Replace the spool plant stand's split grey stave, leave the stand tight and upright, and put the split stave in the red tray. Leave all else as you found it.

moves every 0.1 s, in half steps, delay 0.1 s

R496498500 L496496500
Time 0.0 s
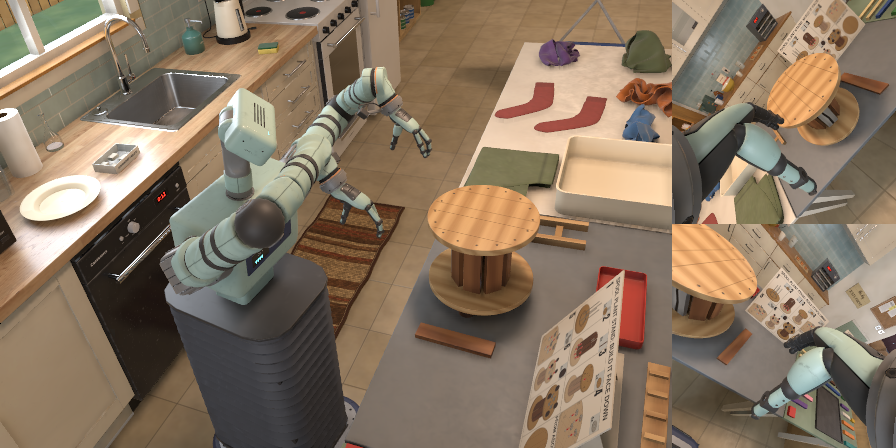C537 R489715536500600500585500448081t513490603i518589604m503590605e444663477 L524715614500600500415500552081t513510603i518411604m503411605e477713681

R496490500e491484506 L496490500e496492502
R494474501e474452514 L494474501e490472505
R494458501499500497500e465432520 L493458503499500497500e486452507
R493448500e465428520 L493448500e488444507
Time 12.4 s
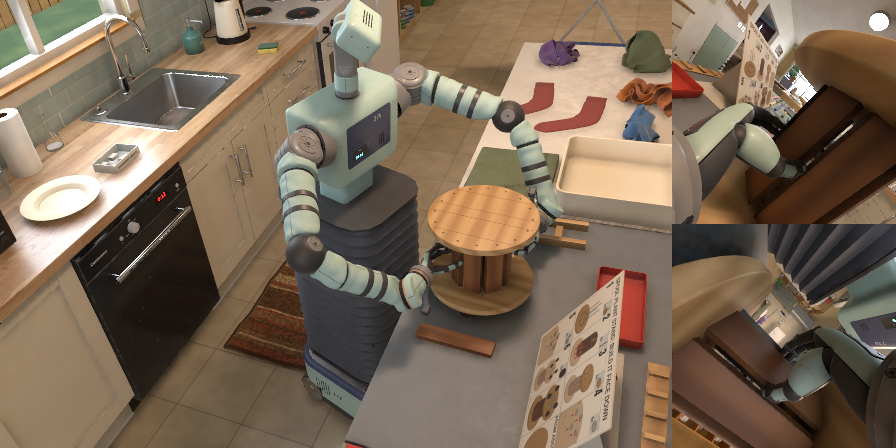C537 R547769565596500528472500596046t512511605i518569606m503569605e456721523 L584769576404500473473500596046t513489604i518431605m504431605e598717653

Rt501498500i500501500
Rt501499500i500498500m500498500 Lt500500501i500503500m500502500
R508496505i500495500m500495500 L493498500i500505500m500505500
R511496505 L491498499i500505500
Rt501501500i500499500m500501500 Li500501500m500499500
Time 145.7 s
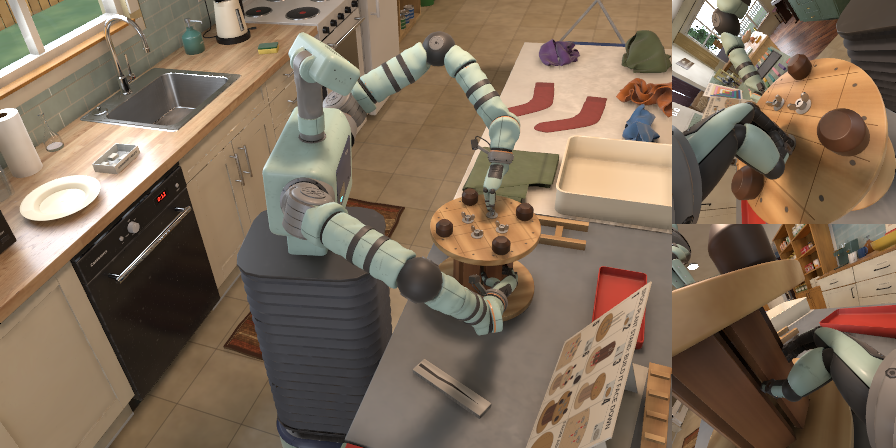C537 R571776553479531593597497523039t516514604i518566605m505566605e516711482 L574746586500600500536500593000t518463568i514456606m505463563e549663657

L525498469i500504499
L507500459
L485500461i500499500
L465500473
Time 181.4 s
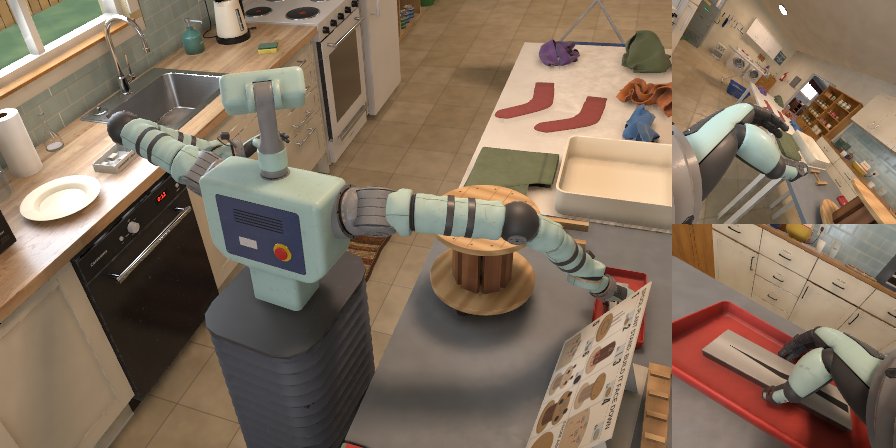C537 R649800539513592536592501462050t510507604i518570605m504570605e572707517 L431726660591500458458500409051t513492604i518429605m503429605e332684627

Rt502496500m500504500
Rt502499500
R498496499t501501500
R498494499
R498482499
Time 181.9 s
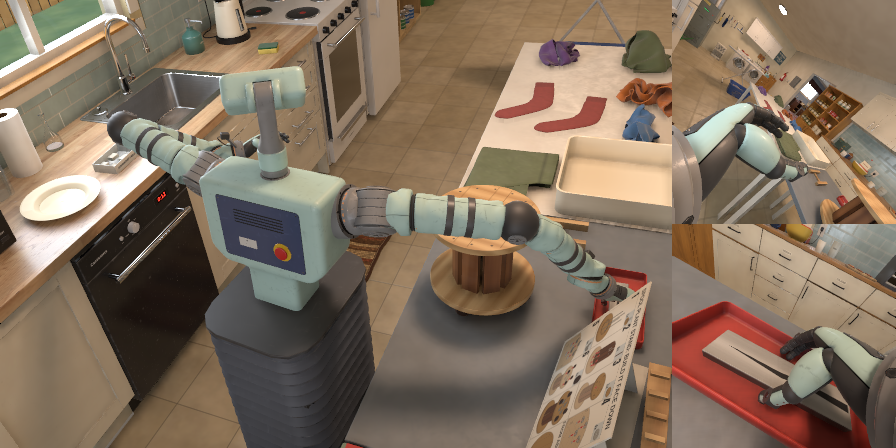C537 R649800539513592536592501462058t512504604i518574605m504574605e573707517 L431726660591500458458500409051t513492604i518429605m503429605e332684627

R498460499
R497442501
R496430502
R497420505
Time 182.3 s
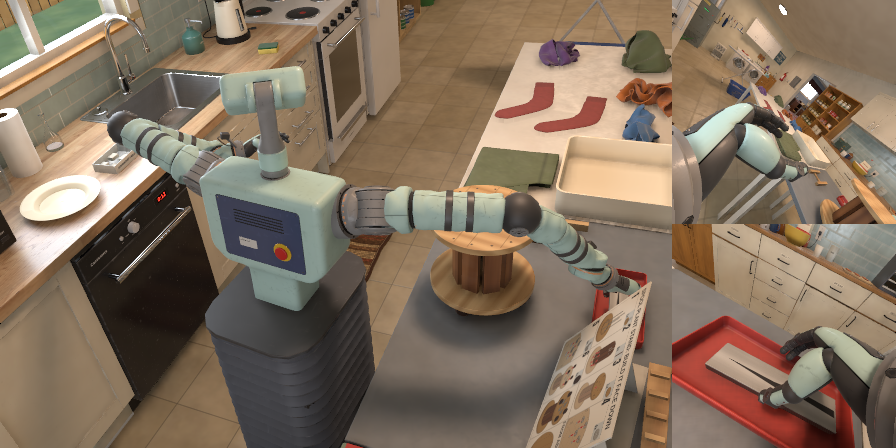C537 R649789540514592535592501461058t513504604i518574605m504574605e572697514 L431726660591500458458500409051t513492604i518429605m503429605e332684627

R496410507
R495402508
R495400508
R493402510
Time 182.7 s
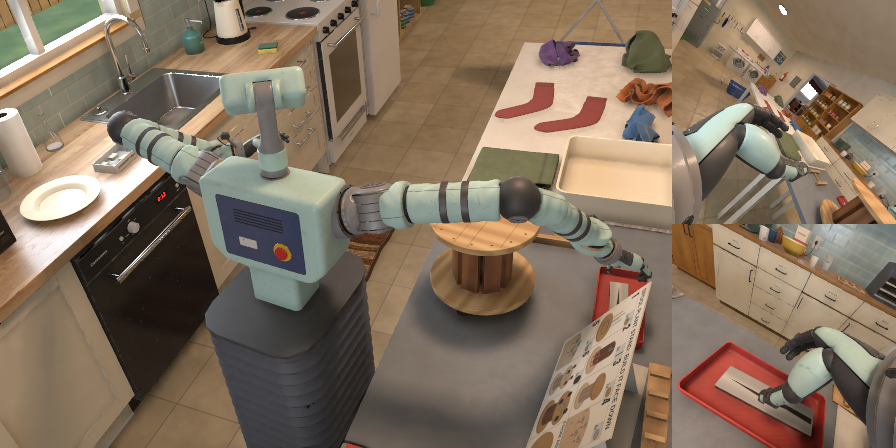C537 R649768542514592535592501461058t513504604i518574605m504574605e568684507 L431726660591500458458500409051t513492604i518429605m503429605e332684628

R492402512
R489402514
R483408515
R476414518
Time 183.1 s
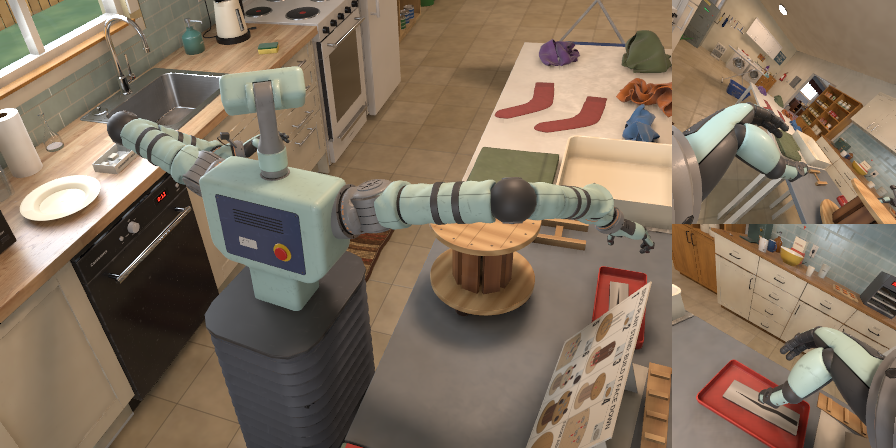C537 R647748545514592536592501461058t513504604i518574605m504574605e563679497 L431726660591500458458500409051t513492604i518429605m503429605e332684628

R471420522
R466424523
R463426524
R471442519
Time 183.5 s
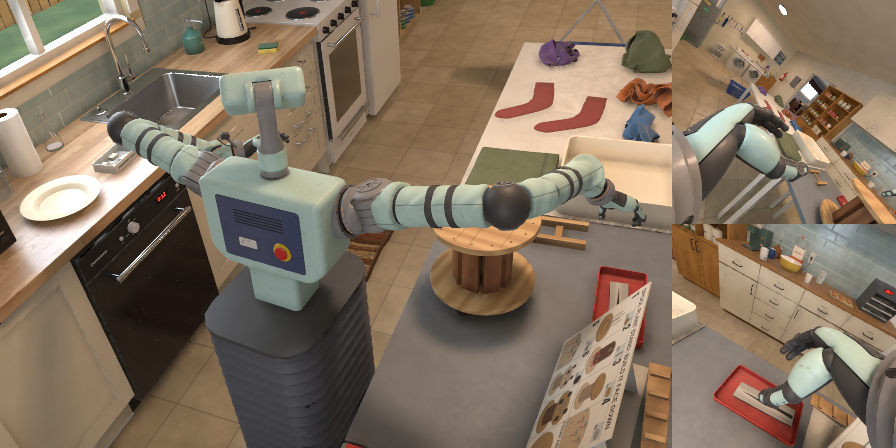C537 R639731550514592536592501461058t513504604i518574605m504574605e559677492 L431726660591500458458500409051t513492604i518429605m503429605e332684628

R486472507
R497490501
R500496500
hold
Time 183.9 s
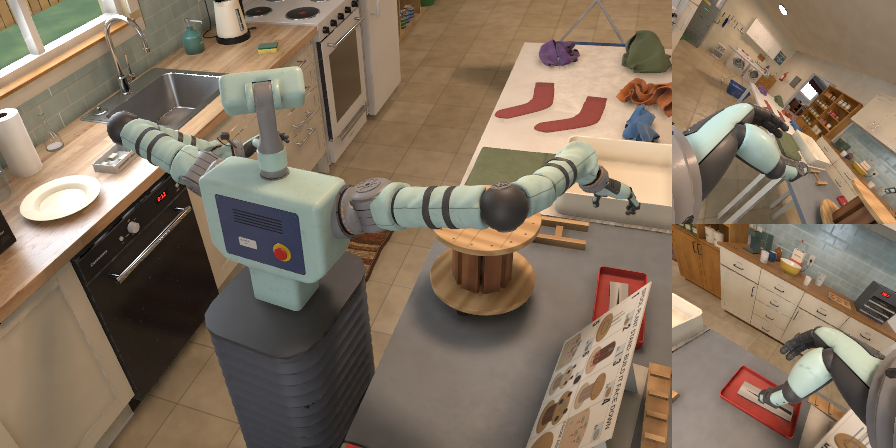C537 R638728551513593536592501461058t513504604i518574605m504574605e558677491 L431726660591500458458500409051t513492604i518429605m503429605e332684628

hold
hold
hold
hold
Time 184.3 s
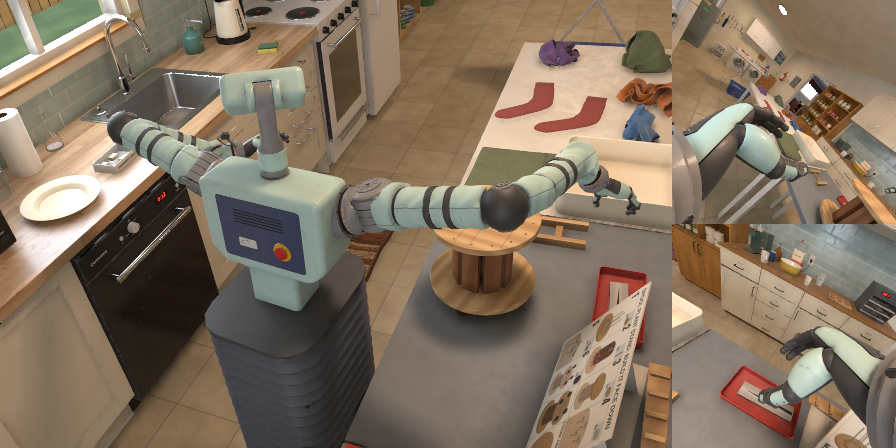C537 R638728551513592536592501461058t513504604i518574605m504574605e558677491 L431726660591500458458500409051t513492604i518429605m503429605e332684628

hold
hold
hold
hold
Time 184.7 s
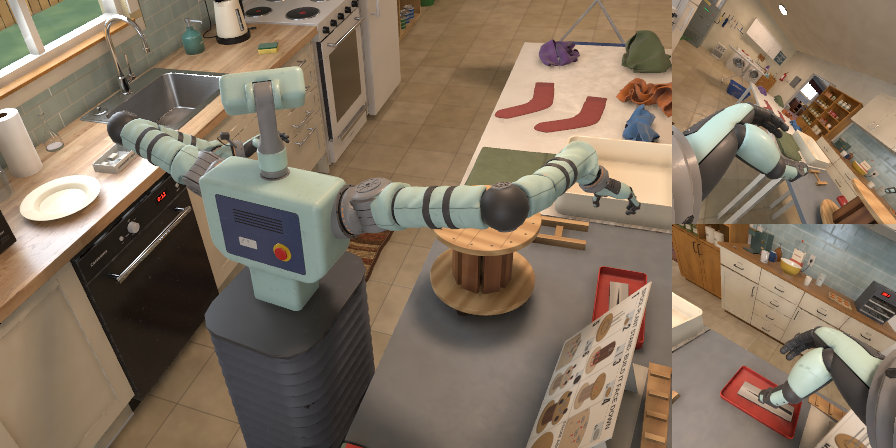C537 R638728551513592536592501461058t513504604i518574605m504574605e559677491 L431726660591500458458500409051t513492604i518429605m503429605e332684628

done
